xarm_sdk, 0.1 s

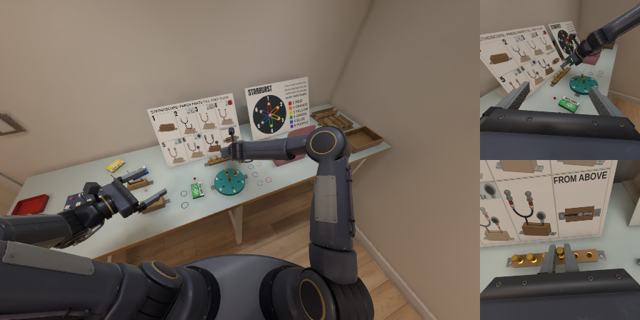R 653 58 68, 68 27 -68, 37 -93 0, 14. L 367 300 204, 77 -59 -24, -63 -77 -12, 110. Base. Camera 51 1 673, 66 0 -75, -1 -100 0
right.set_servo_cartesian([652.5, 58.2, 67.7, -180.0, -47.3, 21.5])
right.set_gripper_position(108)
left.set_servo_cartesian([367.4, 300.5, 203.5, -152.6, -74.6, -65.7])
left.set_gripper_position(850)
base.move(0.0, 0.0, 0.0)

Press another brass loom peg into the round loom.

right.set_servo_cartesian([639.5, 54.2, 91.8, -180.0, -47.3, 21.6])
right.set_gripper_position(0)
left.set_servo_cartesian([367.3, 300.5, 203.6, -152.1, -74.6, -66.1])
base.move(-0.3, 0.0, 0.0)
